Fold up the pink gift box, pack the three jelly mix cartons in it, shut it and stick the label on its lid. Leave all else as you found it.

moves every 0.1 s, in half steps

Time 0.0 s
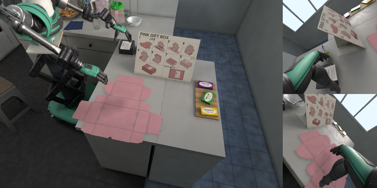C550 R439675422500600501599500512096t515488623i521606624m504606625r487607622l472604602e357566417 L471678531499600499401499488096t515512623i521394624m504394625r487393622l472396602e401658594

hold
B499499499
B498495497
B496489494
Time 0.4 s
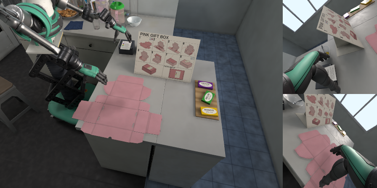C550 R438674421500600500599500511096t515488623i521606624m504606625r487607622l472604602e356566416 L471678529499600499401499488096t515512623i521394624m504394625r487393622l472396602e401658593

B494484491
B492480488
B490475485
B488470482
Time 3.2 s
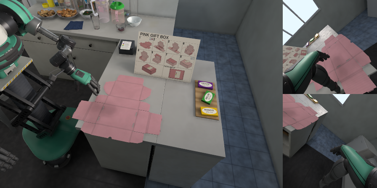C550 R363675313500600501597500477096t515488623i521606624m504605625r487606622l472604602e284566337 L430678405499600500402499522096t515512623i521394624m504394625r487393622l472396602e385658488

Ri496500500m500456485r500458494l502476507
Ri495500500m502445462r502437467l506446496
Rm502459456r503449447l507439468
Ri498500500m502482469r502476456l505461455
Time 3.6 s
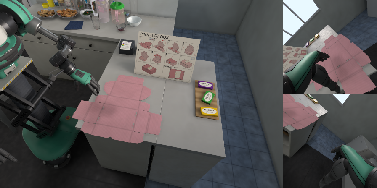C550 R363675313500600501597500477072t515488623i516604624m506546585r490540580l478542587e284566337 L430678404499600500402499522096t515512623i521394624m504394625r487393622l472396602e385658488

Rl501489465
Rm500499493r500500496l500501483
Rr500500498
R500484500r500501496l501500497 L500474500e514478503
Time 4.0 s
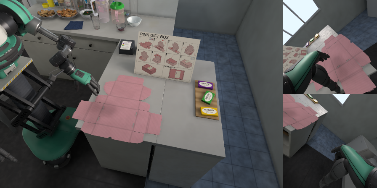C550 R363674313500600501597500477072t515488623i516605624m506544575r490539569l478539561e284566337 L430678404499600500402499522096t515512623i521394624m504394625r487393622l472396602e385658488

R500458500 L500438500e534444505
R498456502r500500498 L500436502e534442505
R498478502r500500499 L498468502e516470503
hold
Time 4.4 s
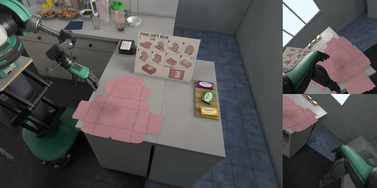C550 R363668314500600501597500478072t515488623i516605624m506544575r490540566l479539560e281563340 L430668405499600500402499522096t515512623i521394624m504394625r487393622l472396602e390649489

hold
hold
hold
hold
R498498500
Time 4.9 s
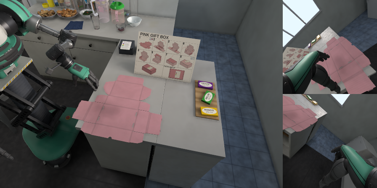C550 R363668313500600501597500477072t515488623i516605624m506544575r490540566l479539560e281563340 L430668404499600500402499522096t515512623i521394624m504394625r487393622l472396602e390649489

hold
hold
hold
R500502500 L500504500e498510496
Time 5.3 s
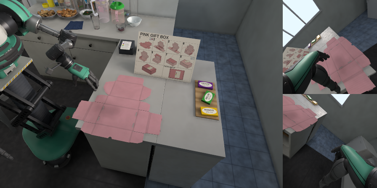C550 R363668313500600501597500478072t515488623i516605624m506544575r490540566l479539560e281563340 L430668404499600500402499522096t515512623i521394624m504394625r487393622l472396602e390649489

R500514500e508508505 L500514500e495532490
R500530500e515520507 L500530500e493554486
R502542502e516532505 L502544500e493568486
R504552500e516540501 L502552500500500502500e493572486
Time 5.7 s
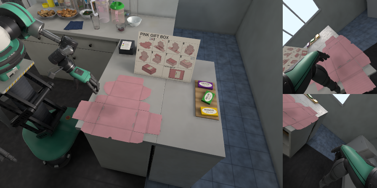C550 R363676313500600501597500477072t515488623i516605624m506544575r490540566l479539560e283567341 L430676404499600500402499522096t515512623i521394624m504394625r487393622l472396602e389659487

R502550500e514542501 L500552500e495570488
R500544500500500502500e508540505 L500544500e499562488
R498538500e505538508 L500538500e501560488
R498538502e505540508 L500540500e501560490
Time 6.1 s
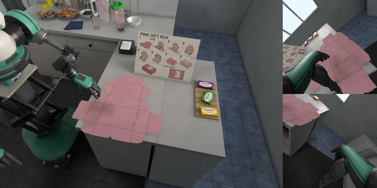C550 R363686313499600501597501477072t515488623i516605624m506544575r490540566l479539560e286576341 L430686404498600500402498522096t515512623i521394624m504394625r487393622l472396602e388674484

R500540502e505540508 L500540500e503558490
R502540500e505542508 L500538500e503558488
R500542500e498546504 L500540500e501562488
R498542500e492550503 L498542500e501562488
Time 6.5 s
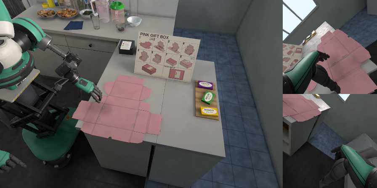C550 R363695313499600501597501477072t515488623i516605624m506544575r490540566l479539560e286585343 L430696404498600500402498522096t515512623i521394624m504394625r487393622l472396602e388687482

R498538500e486552505 L498538500e503560486
R498536500e482556505 L500536500e503562484
R498532500e479558508 L500532500e503562480
R498524500500500498500e475558514 L498522500500500498500e504558476
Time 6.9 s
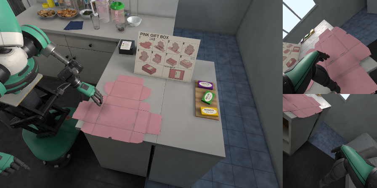C550 R363702313499600501597501478072t515488623i516605624m506544575r490540566l479539560e283597344 L430703404498600500402498522096t515512623i521394624m504394625r487393622l472396602e389701479

Re479538512 Le498538478
L498498502
L498494500
hold
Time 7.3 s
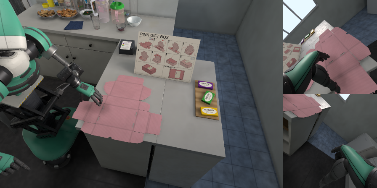C550 R363703313500600501597500478072t515488623i516605624m506544575r490540566l479539560e279602346 L430703404499600500402500522096t515512623i521394624m504394625r487393622l472396602e389705476

hold
hold
R502500500
R506500500500498496500
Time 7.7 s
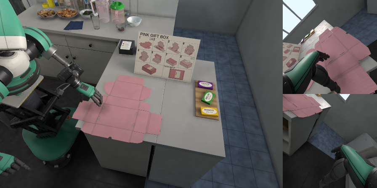C550 R363703313500600501597500478072t515488623i516605624m506544575r490540566l479539560e280602346 L430703404499600500402499522096t515512623i521394624m504394625r487393622l472396602e389705476

R516498499499496492500
R530496498497494488500
R542496497495490484500e502518476
R552494494492488479500e502526470
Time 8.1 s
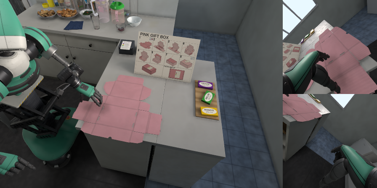C550 R371702313510599498598490484072t515488623i516605624m506544575r490540566l479539560e279606342 L430703404499600500402499522096t515512623i521394624m504394625r487393622l472396602e389705476

R560490494488490475500
R568486491486490473500
R573484489484490471500
R577486486484494471500
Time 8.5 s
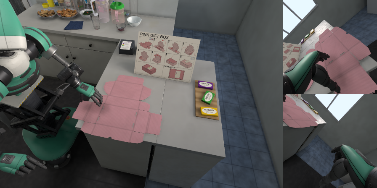C550 R387699310530595489595469493072t515488623i516606624m506543575r490540566l479539560e279615333 L430703404499600500402499522096t515512623i521394624m504394625r487393622l472396602e389705476

R579486484482498473500e512564449
R579488484478500476500e514574449
R579490484476502480500e522582448
R575498488479504486500e530582452
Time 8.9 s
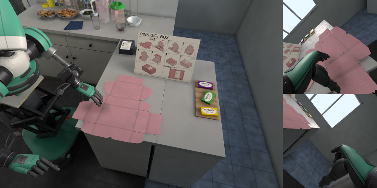C550 R404696306545586476589454498072t515488623i515606624m506543575r490540566l479539560e283629322 L430703404499600500402499522096t515512623i521394624m504394625r487393622l472396602e389705476

R572504493479504494500e537584455
R568510501480504501500e543584461
R565518513482500507500e552578468
R560524526485496515500e560574475
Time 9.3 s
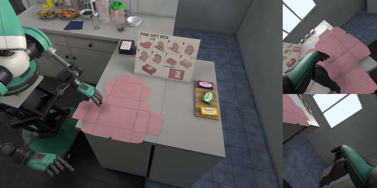C550 R418700307542584465590457503072t515488623i515606624m506543575r490540566l479539560e293646314 L430703404499600500402499522096t515512623i521394624m504394625r487393622l472396602e389705476

R557526540488492521500
R554528554490486523500
R555524566496480524500e576564494
R554516574506478526500e578556500
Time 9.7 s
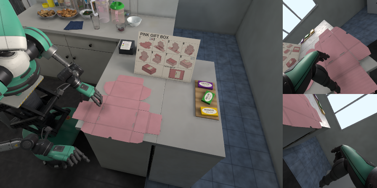C550 R430705319530589465595474516072t515488623i515606624m506543575r490540566l479539560e308661311 L430703404499600500403499522096t515512623i521394624m504394625r487393622l472396602e389705476

R552506580516480523500e583554508 L500500502
R546504585524480520500
R540494583527478518500
R534486582525478514500
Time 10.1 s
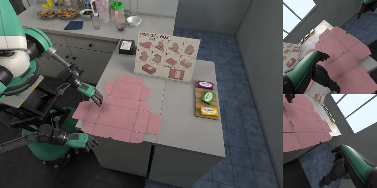C550 R439706338520597485595485528072t515488623i515606624m506543575r490540566l479539560e324671313 L430703405499600500402499522096t515512623i521394624m504394625r487393622l472396602e389705476

R526484578523478512500e556528520
R517484571521478510500e548526521
R513484561519480507500e537520517
R510486547514484505500
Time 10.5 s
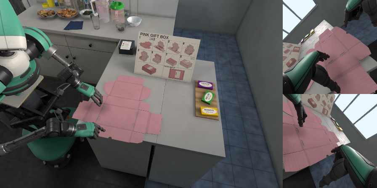C550 R443702353514599502591486540072t515488623i515606624m506544575r490540566l479539560e335676317 L430703405499600500402499522096t515512623i521394624m504394625r487393622l472396602e389705476

R506488532510490503500
R501492518506494502500
hold
R500500500
hold
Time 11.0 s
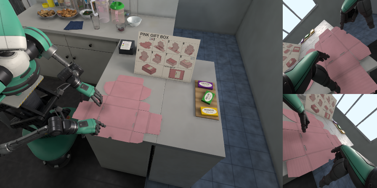C550 R443701357512599506589486543072t515488623i515606624m506543575r490540566l479539560e338677319 L430703405499600500402499522096t515512623i521394624m504394625r487393622l472396602e389705476

hold
R498502500500500496500t500503501i500497501 L510498499500502500500t500497501i500503501m500503500r500503500l500502501
R498506500502500494500t500509502i500492502 L520494501500504500500t500492501i500508501m500509500r500509500l500506503e513488507
R498508500504500494500t500511501i500489501 L526492502500504498500t500488501i500511501m500512500r500512500l500508504e519482513
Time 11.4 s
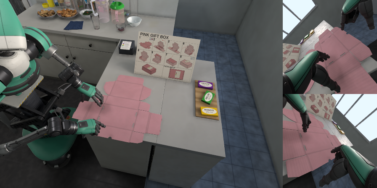C550 R443702357515599507589484543067t515491624i516602625m506543575r490540566l479539560e337677318 L432703404499600500403499524096t515509624i521398625m504397625r488397622l472398604e390704477

R500508500504500494500t500511501i500488500 L526492502500504498500t500488500i500512500m500512500r500512500e519482515
R500508500504500494500t500509498i500489494 L526494500500506500500t500489500i500511500m500512500r500512500l500504502e519482513
R498508500504500494500t500509492i500488486 L526494500500506500500t500497500i500501500m500501500r500506500l501506503e517482513
R498508500504500494500t500511486i501488483 L524494500500504498500t500485500i500507500m500505500r500506500l501509503e517482513
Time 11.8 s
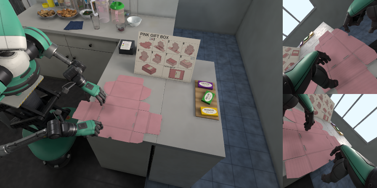C550 R443704357519598510588479543043t515505623i516584619m506543575r490540566l479539560e334678318 L438702405500600500404500527069t515495624i521411626m504411625r488412622l472405607e394700479

R500506498501500492500t501510484i501490488 L524494502500504498500t500495500i500504500m500504500e515482513
R500508500502500494500t501510489i501490495 L524494502500506500500i500504500e515482511
R498508500504500494500t501512494i500497499 L524492500500506500500t500496500i500503500l499499499e515482511
R498508500504500494500i500495500 L526494500500504498500t500502500i500501500m500501500e515482511
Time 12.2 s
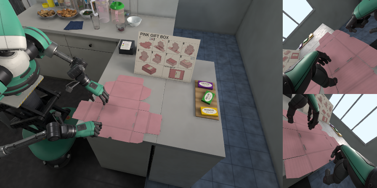C550 R443705357524596511587473542024t517519607i517572608m506544575r490540566l479539560e331679317 L443700405500600500405500531059t515489624i521415626m504415625r488415622l474417611e397696482

R498508500504500494500t500503499i501495499m500500499r500500499l500500499 L526494502498504498500m500501500e515482513
R500508500504500494500t499497500i500498500r500501500l500500499 L524492502498504500500e513480511
R500508500503500492500t500499500i500499500l501500500 L524494502500506500500e513480509
R500508498503500492500t501501500l500500501 L524494500500506498500e513480509
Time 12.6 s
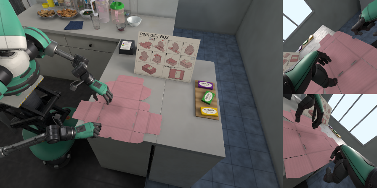C550 R443707357529595514585468541020t516521606i517569607m506543574r490540566l479539559e329680317 L449699405501600500406501534060t515490624i521416626m504415625r488415622l474417611e400692484

R498510498504500494500t501503499i501496499l501500500 L522498500500504498500e511484509
R498508500502500494500t500508498i501491497m500500497r500500497l500500498 L520500501500504500500e509484509
R498506500502500494500t500501500i500501500m500500501r500499500l501500500 L516504501e507488510
R498508500504500494500l500500501 L512510501e503496508
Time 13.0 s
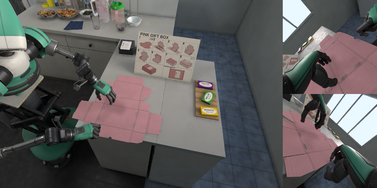C550 R443709357534593516584463541011t517527605i518564606m506543572r490540565l479539558e327680317 L453699405501600500407501537060t515491624i521416626m504416625r488415622l474417611e402688486

R500508500504500494500m500500502r500500501l500500501 L506516502
R500508500504500494500 L502520500
R500508500503500492500 L500524500500502498500
R498508500504500494500 L500526500
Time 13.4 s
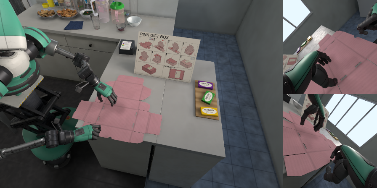C550 R444711357538591518582458539017t517524606i517569607m506543574r490540566l479539559e325681317 L454704405501600500407501538060t515491624i521416626m504416625r488415622l474417611e402690487

R498508500502500494500 L500526500
R498508498502500494500 L500526500
R498510498504500494500 L500526500
R500508498504500494500 L500524500
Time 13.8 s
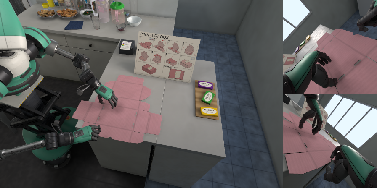C550 R443713357542588520579453539017t517524606i517569607m506543574r490540566l479539559e323682316 L454709405502600500407502538060t515491624i521416626m504416625r488415622l474417611e400692488

R500508500504500494500 L498524500
L500514500
R500502500500500498500 L500504500
hold
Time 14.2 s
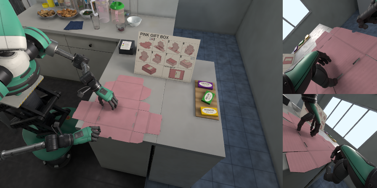C550 R444714356545587521578450538017t517524606i517569607m506543574r490540566l479539559e322683317 L454713405502600500407501538060t515491624i521416626m504416625r488415622l474417611e400694488

hold
hold
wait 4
R498522502 L498506500
R498544504 L498514500
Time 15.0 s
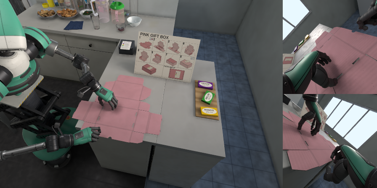C550 R443717357545587521578450538017t517524606i517569607m506543574r490540566l479539559e322683317 L454714405502600500407502538060t515491624i521416626m504416625r488415622l474417611e399694488

R501544512 L498520502
R505530518 L498518502500498502500
R506512524 L496518502500498502500
R506500528
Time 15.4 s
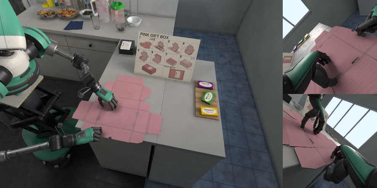C550 R444722361546586521578450538017t517524606i517570607m506543574r490540566l479539559e323687319 L454715405501600500407501537058t514489624i521416626m504416625r488415622l474417611e399695488

R505484520i500500501
R505470508
R502460504 Lt501502500
R503458508
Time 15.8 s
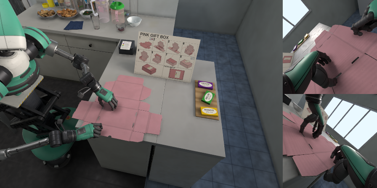C550 R445716363545587521578450538018t517524607i517570608m506543574r490540566l479539559e324686318 L454714405501600499407501537059t514490624i521416625m504416625r488415622l474417611e399695488

R503458510 Lt501502501i500499500
R503462512 Lt501502501
R503476508
R504490506t501502499
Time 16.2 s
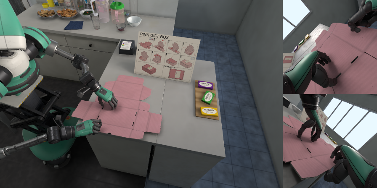C550 R445710364545587521578450538018t516523607i517570608m506543574r490540566l479539559e325685318 L454714405502600499407502537059t514490625i520417625m504416625r488415622l474417611e399695489

Lt502503500i501498500
hold
R502496502
R502490504t502503499 Lt503503500i501497500
R503482508
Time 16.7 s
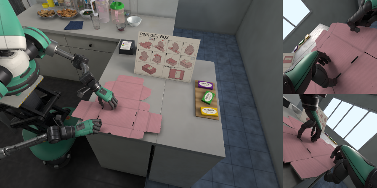C550 R445709365545587521578450538018t516523607i517570608m506543574r490540566l479539559e325685318 L454714405502600499407502537059t514490624i521417625m504416625r488415622l474417611e399695489

R503480512 Li501497501
R503482514
R505484516t503504498
R505484518 Lt503503500i501496501
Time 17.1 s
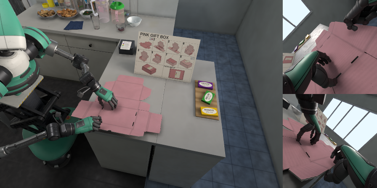C550 R445706367545587521578450538018t516523607i517570608m506543574r490540566l479539559e326684318 L454714405502600499407503537059t514490624i521417625m504416625r488415622l474417611e399695489

R505486520502500500500
R506488522
R506488526502500498500 Li501495500
R506488530502500496500t502501500i500498500 Lt503504501
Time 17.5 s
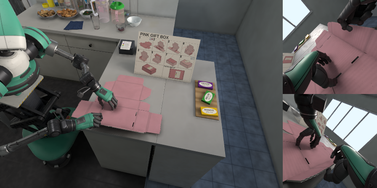C550 R446703371546586522577449538017t516524606i517570608m506543574r490540566l479539559e328685319 L454714405502600499407503537059t515490624i521417626m504416625r488415622l474417611e399695489

R506490532502500496500t501503499i500497499
R507494534t501506499i501494498m500500497r500500497l500500498
R507502536t502512496i502490496 Lt504504500
R507510540t503513496i502491496m500500497r500500497l501500497
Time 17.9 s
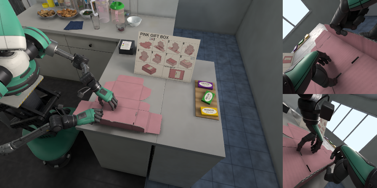C550 R447702377548585522576447537012t515526606i518564606m506543572r490540564l478539558e331688321 L454714405501600499407501537060t515490625i522414626m504416625r488415622l473417611e399695488

R505516546502500498500t503515494i502491495m500500497r500500497l501501497 Lt502499500i500499500m500501500
R506522550504500496500t503515495i501491497m500500497r500500497 Lt501493500i499504500m500502500
R506528548504500494500i501492498m500500497r500500497l500500498 Lt500501500i499503499m500499500l499496499
R505528538504500494500t502507499i501494500m500500497r500500497l500500498
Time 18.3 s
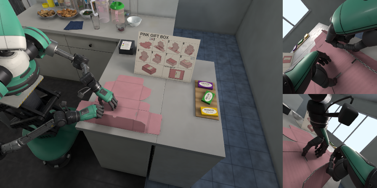C550 R448705387551583524574444536000t517541601i520554602m506543568r490540560l479540555e334694325 L454715405500600500407500537058t514489624i521416626m504416625r488415622l473416611e399695488

R500508504t500492504i498507505m500500503r500500502l500500502 Lt501503500m500499500
R494484468t500490505i498509505l500499503 Ll499497499
R490476451498500504500t500490504m500500506r500500503
R492480448496500506500t500492503m500501504r500500502l500500502e486454469 Lt501503501
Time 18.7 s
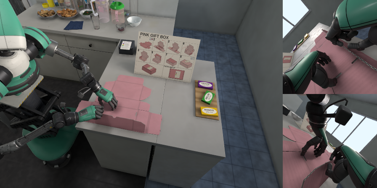C550 R447703383551582524574443536003t517534606i518561608m506543571r490540562l478539557e331691323 L454715405501600500407501537059t514490624i521416625m504416625r488415622l473415610e399695488

R494482450497500508500t501492502i500503500m500500502r500500502l500500502
R494482452497500510500t501493502m500500502r500500502 Lt502503501
R495480456495500512500t501490502i499506500m500500501r500500502l501500502
R497476460493500515500t500493499r500500502 Lt502504501
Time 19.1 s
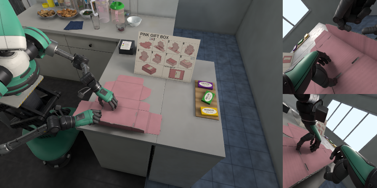C550 R445699372545587521578450538015t518524608i518565608m506543574r490540565l478539559e329683318 L454715405500600500407500537059t515490624i521416625m504415625r488415622l473415610e399695488

R502466478490500521500t499499498i499504500
R508456497488500525500t499503498 Lt502504500
R511452509488500529500
R509456511488500527500t500502500 Lt502505500
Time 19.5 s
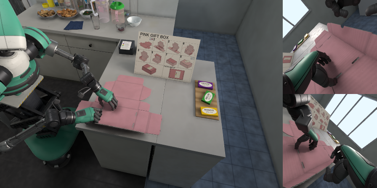C550 R446691370529595514585468542018t517523606i517569608m506543574r490540566l479539560e338679319 L454715405500600500407500537059t515490625i521416625m504415625r488415622l473415610e399695488

R505470508491502517500
hold
hold
Lt502505500
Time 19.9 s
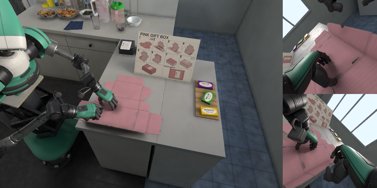C550 R446687371522597510587476542017t517524606i517569608m506543574r490540566l479539560e343677321 L454715405500600500407500537059t515490625i521416625m504415625r488415622l473415610e399695488

hold
hold
R504502500
hold
Lt502505500
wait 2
Rt500500501i500502502m500500501 Lt502505500
Rt501494509i499509511m500501512r500499505l500499501
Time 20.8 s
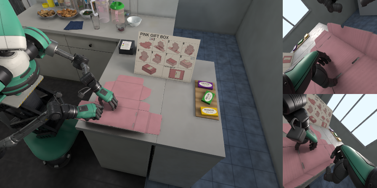C550 R446688371522597510587475542017t517524607i517570608m506543574r490540566l479539560e343677321 L454715405500600500407500537060t515490624i521416625m504415625r488415622l473415610e399695488

Rt502482516i501522517m499511532r499502526l501497513
Rt499470515i503529513m498540546r497527550l499509537
Rt498471508i504522506m498559537r496559548l493541546 Lm500501500
Rt499482501m499551517r498558528l491562529 Lt502506500
